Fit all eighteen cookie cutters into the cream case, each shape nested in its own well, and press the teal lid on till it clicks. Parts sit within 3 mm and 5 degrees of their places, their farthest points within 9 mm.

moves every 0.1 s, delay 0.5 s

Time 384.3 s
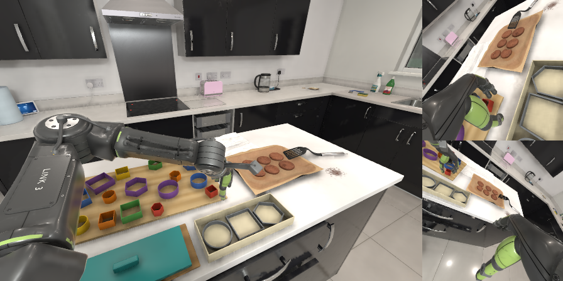C527 R604559290500600501486499599096t515488623i521606624m504606625r487607622l472604602e628559213 L510600362502600502465503406039t515481624i524426625m506427625r490460566l479461559e425540331

L489503510500517500500
L490504510500517501500e494503497
L491505509500514501500e498501499
L493506507500510500500
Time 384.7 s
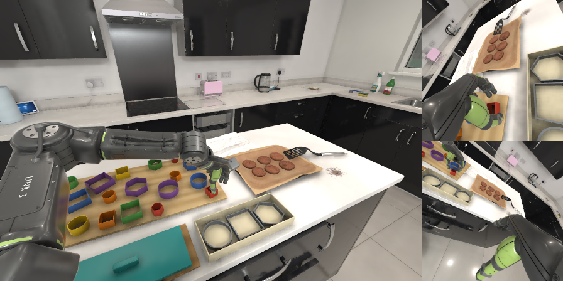C527 R604559289500600500484500599096t515488623i521606624m504606625r487607622l472604602e628559211 L506601367501600500441501419043t515482625i524424625m507424625r490460566l478461560e417543327

L495507503500507500500
R500499499 L498505501501504500500
L499502499
hold
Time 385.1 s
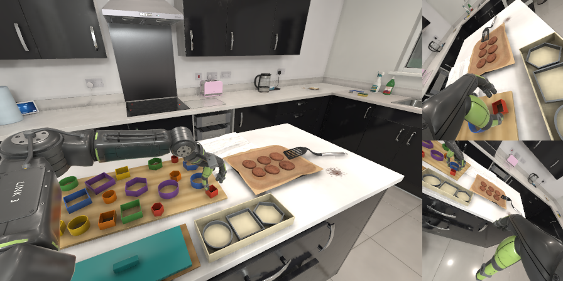C527 R604559289500600500484500599096t515488623i521606624m504606625r487607622l472604602e629559211 L502603372500600500424500435043t515482625i524424625m507424625r490460566l478461560e414545326

L500499499
hold
hold
hold
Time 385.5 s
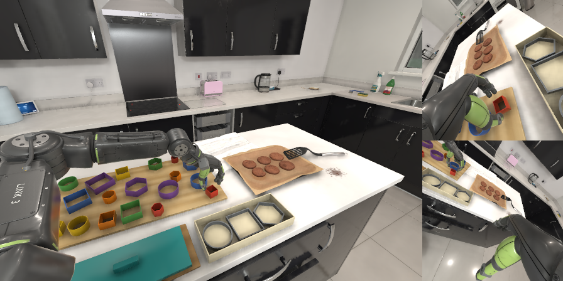C527 R604559289500600500484500599096t515488623i521606624m504606625r487607622l472604602e629559211 L500606374500600500419500441043t515482625i524424625m507424625r490460566l478461560e413547326

R499498498
hold
hold
R500499498
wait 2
L500503500500500501500
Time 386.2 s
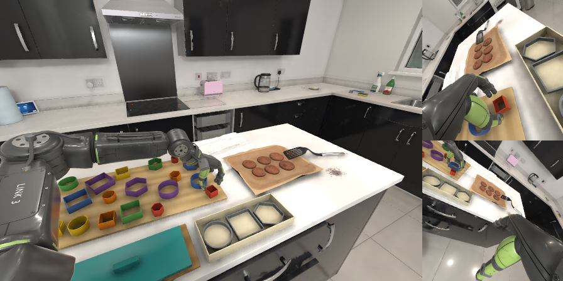C527 R604559289500600500484500599096t515488623i521606624m504606625r487607622l472604602e629559211 L500606374500600500420500441043t515482625i524424625m507424625r490460566l478461560e413547326

L500508501
L500513501499500501500
L499515501t500496500i500504500m500503500
L499512499t500495500i500510500m500510500
L500506499t500495500i500505500
Lt500495500i500505500m500505500
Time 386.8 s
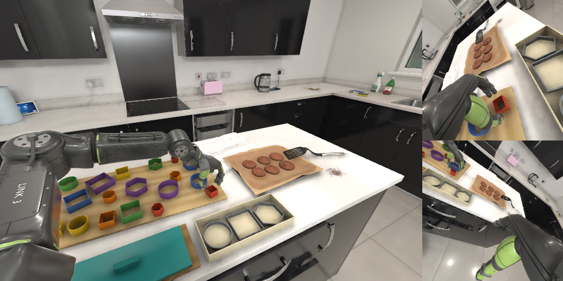C527 R604559289500600500484500599096t515488623i521606624m504606625r487607622l472604602e629559211 L501608374499600500419500441043t515482625i524424625m507424625r490460566l478461560e414547326

Lt500499500i500501500m499500500
Lt500494498i500503499m499501499r500500499l500500499
Lt500491498i499504499m500504499r500500497l501500497
L499499499m500504499
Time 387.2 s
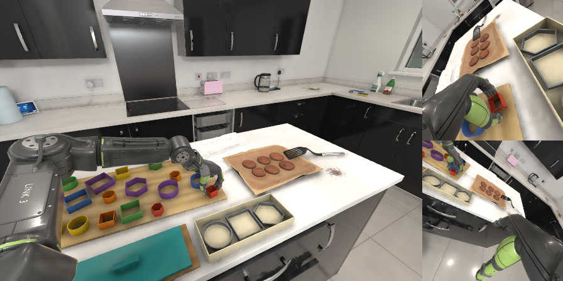C527 R604559289500600500484500599096t515488623i521606624m504606625r487607622l472604602e629559211 L501613374499600499419499441032t515479625i524431625m507432625r490460566l478461560e415549327

L499495498i499505499r500500497
L500488498m500504499r500500497l501500498
L501477497l501500498
L503468494500501500500r500500497l500500498
L513470483501503500500r500500497l500500498e503489500
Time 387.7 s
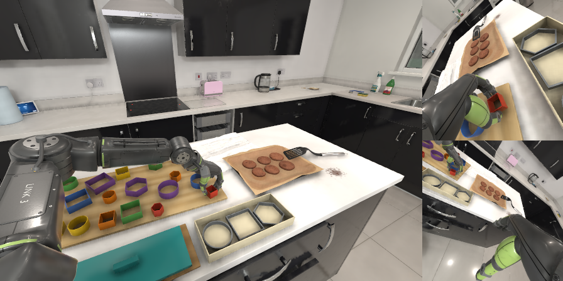C527 R604559289500600500484500599096t515488623i521606624m504606625r487607622l472604602e628559211 L501613374499600499419499441030t515477624i524432625m506432625r490460564l479461558e415549327

L524480469500506500500e508488503
L530490461500508500500r500499497l500499498e512489505
L532496460500508499500e515493507
L531499460500508499500e518494508
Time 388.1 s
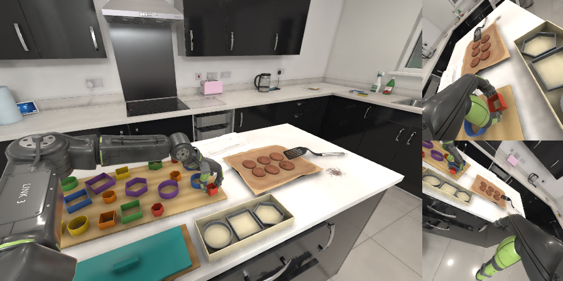C527 R604559289500600500484500599096t515488623i521606624m504606625r487607622l472604602e629559211 L501607374499600499419499441030t515477624i523432625m507432625r491460561l480461555e414547326

L529501461500508499500r499499499l500499499e520492508
L525505467500507499500
L519510474500505500500
L512511483500503500500r500499499l500499499
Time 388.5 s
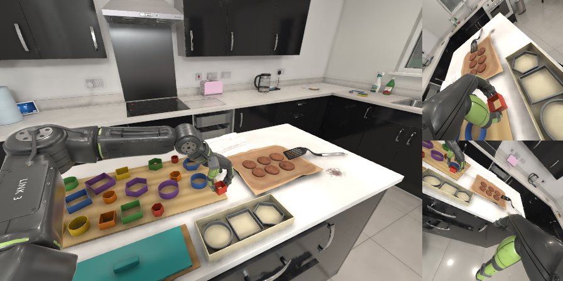C527 R604559289500600500484500599096t515488623i521606624m504606625r487607622l472604602e628559211 L511600361499600500414499449030t515477624i523432625m507432625r491459558l479460553e418542328

L505509492
L501505497
hold
hold
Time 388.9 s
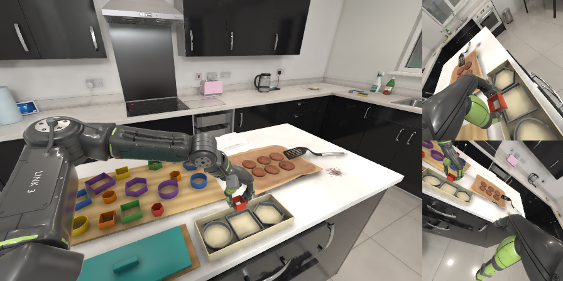C527 R604559289500600500484500599096t515488623i521606624m504606625r487607622l472604602e628559211 L523601345500600500409500458030t515477624i523432625m507432625r490458557l478459552e426540332

hold
hold
hold
L498500500
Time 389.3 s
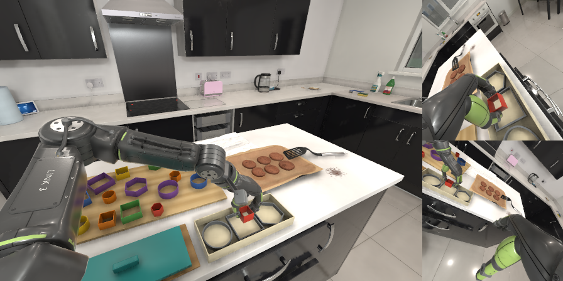C527 R604559289500600500484500599096t515488623i521606624m504606625r487607622l472604602e628559211 L526605342500600500408500460030t515477624i523432625m507432625r490458556l478458551e428541332

hold
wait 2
L501501500500501500500
L502503501499502500500
L501507501
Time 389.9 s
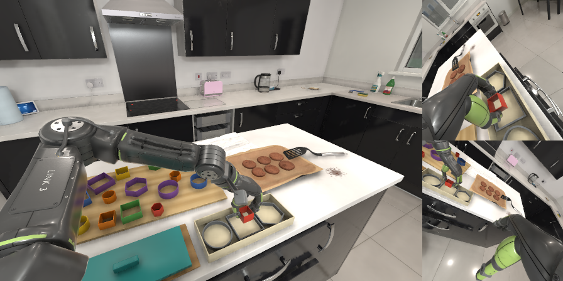C527 R604559289500600500484500599096t515488623i521606624m504606625r487607622l472604602e628559211 L525605342500600500408500460030t515477624i523432625m507432625r490458556l478458551e428541332

L500510500
L499513499
L499515499
L499513500
L499509500
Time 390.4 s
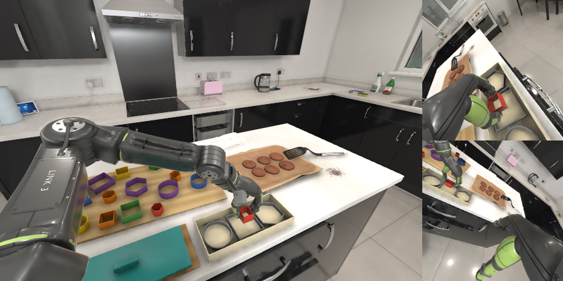C527 R604559289500600500484500599096t515488623i521606624m504606625r487607622l472604602e628559211 L526607343500600499408499462030t515477624i523432625m507432625r490458556l478458551e429542333

L499504499
hold
hold
hold
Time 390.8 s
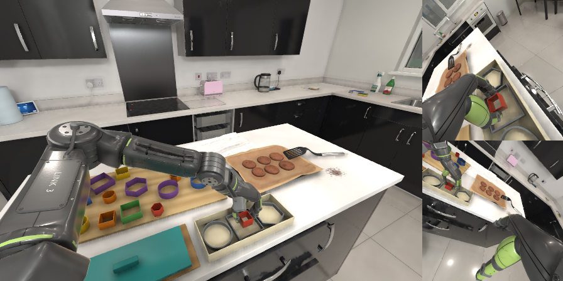C527 R604559289500600500484500599096t515488623i521606624m504606625r487607622l472604602e628559211 L526613343500600499408499462030t515477624i523432625m507432625r490458556l478458551e429545334

Lt501496499i500502499m500502499
Lt500499500i500500501m500501500
Lt500502500i500498500m500498500
Lt500504500i500496500m500496500
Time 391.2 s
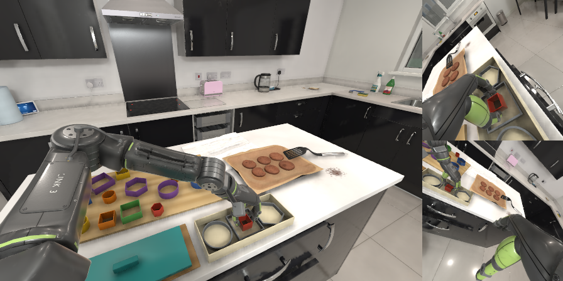C527 R604559289500600500484500599096t515488623i521606624m504606625r487607622l472604602e628559211 L526615343500600499408499462030t515477624i523432625m507432625r490458556l478458551e429546334

Lt500503500
Lt500501500i500497500m500496500r500500501l500500501
Li500498500r500500503l500502504
Lr500501504l500501503
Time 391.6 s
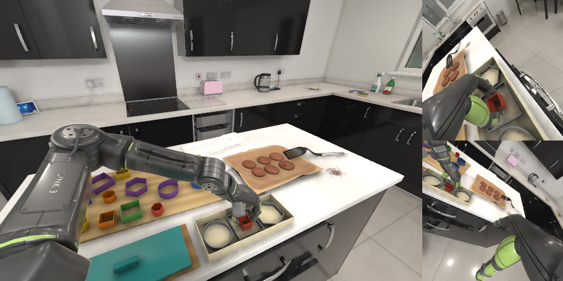C527 R604559289500600500484500599096t515488623i521606624m504606625r487607622l472604602e628559211 L526615343500600499408499462032t515478624i524431626m507432625r490458556l478458551e429546334

L499496499t500502500i500496500m500497500r500502507l501502505
L499490499m500497500l500500503
L496480500500499500500r500500504l500500503
L489470501r500500502l500500502e489487493
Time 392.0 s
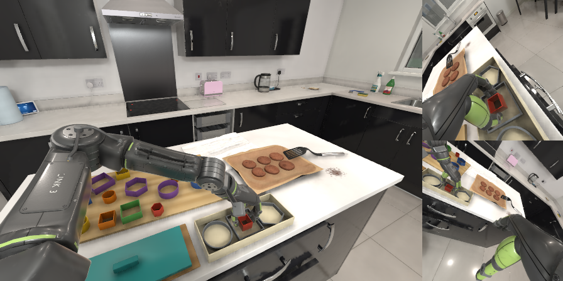C527 R604559289500600500484500599096t515488623i521606624m504606625r487607622l472604602e628559211 L526615343500600499408499462038t515481624i524428625m507427625r490458557l478458551e429546334

R499499499 L475470502500497500500r500500502e475489487
L458479505500494500500
L448490507500493500500l501500501
L445496508500493500500
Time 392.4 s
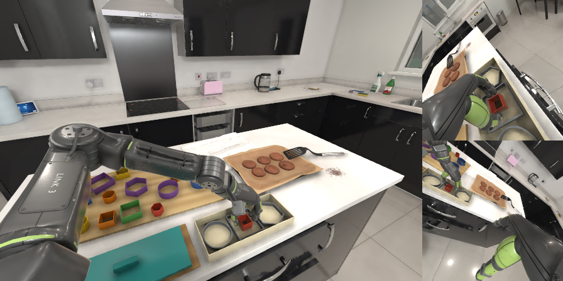C527 R604559289500600500484500599096t515488623i521606624m504606625r487607622l472604602e628559211 L526612343500600499408499461043t515482624i524424625m507424625r490460564l478460557e428544333

L445499508500492501500
L446499507500492501500l500501501
L447499507500493501500
L446499507500493501500
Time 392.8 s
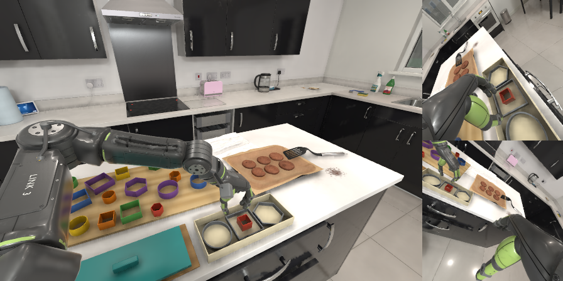C527 R604559289500600500484500599096t515488623i521606624m504606625r487607622l472604602e628559211 L512602345500600499411500455044t515483624i524424625m507423625r490460566l478460558e412544325

L446500507500492500500
L447501507500492500500e478526462
L452504506500493501500e485524468
L461508505500495501500
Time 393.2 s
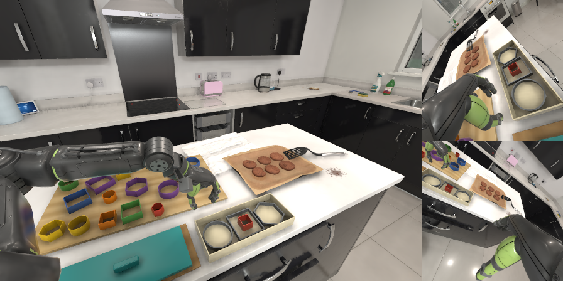C527 R605559289500600500484500599096t515488623i521606624m504606625r487607622l472604602e629559211 L489601348500600499416500445044t515483624i524424625m507423625r490460566l479461559e394555310

L473510503500496501500
L486510501
L495507500
hold
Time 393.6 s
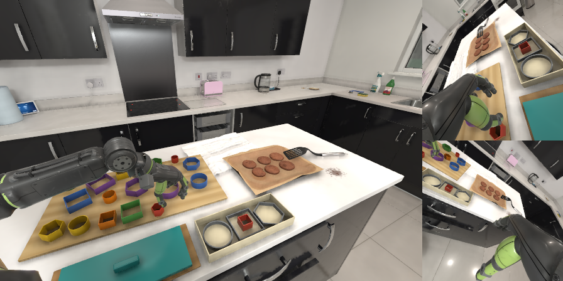C527 R605559289500600500484500599096t515488623i521606624m504606625r487607622l472604602e629559212 L466602352501600500423500436044t515483624i524424625m507423625r490460566l479461560e384566293

hold
hold
hold
hold
